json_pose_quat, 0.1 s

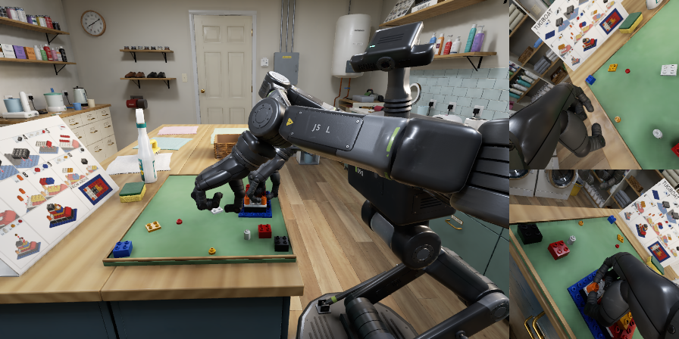R 416 9 49, 3 1 -100, 92 39 4, 8, tips 17 31 106, 18 62 107, 6 45 63, -10 43 56, -22 42 51. L 535 186 124, 3 -1 -100, -97 24 -4, 12, tips 17 -28 107, 17 -66 108, 6 -44 74, -10 -40 66, -21 -39 60. Base. Camera 513 646 392, -11 -93 -35, -99 11 1
{"right": {"position": [0.416, 0.009, 0.049], "rotation": [0.010, 0.554, 0.833, 0.015], "gripper": 0.008, "thumb": [0.017, 0.031, 0.106], "index": [0.018, 0.062, 0.107], "middle": [0.006, 0.045, 0.063], "ring": [-0.010, 0.043, 0.056], "little": [-0.022, 0.042, 0.051]}, "left": {"position": [0.535, 0.186, 0.124], "rotation": [0.009, -0.615, 0.789, -0.016], "gripper": 0.012, "thumb": [0.017, -0.028, 0.107], "index": [0.017, -0.066, 0.108], "middle": [0.006, -0.044, 0.074], "ring": [-0.010, -0.040, 0.066], "little": [-0.021, -0.039, 0.060]}, "base": [0.000, 0.000, 0.000]}

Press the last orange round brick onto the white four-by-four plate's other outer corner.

{"right": {"position": [0.416, 0.011, 0.060], "rotation": [0.011, 0.557, 0.830, 0.018], "gripper": 0.012, "thumb": [0.017, 0.027, 0.106], "index": [0.017, 0.065, 0.108], "middle": [0.006, 0.044, 0.065], "ring": [-0.010, 0.042, 0.057], "little": [-0.022, 0.041, 0.052]}, "left": {"position": [0.548, 0.185, 0.115], "rotation": [0.012, -0.615, 0.788, -0.018], "middle": [0.006, -0.043, 0.074], "ring": [-0.010, -0.040, 0.065], "little": [-0.022, -0.039, 0.059]}}
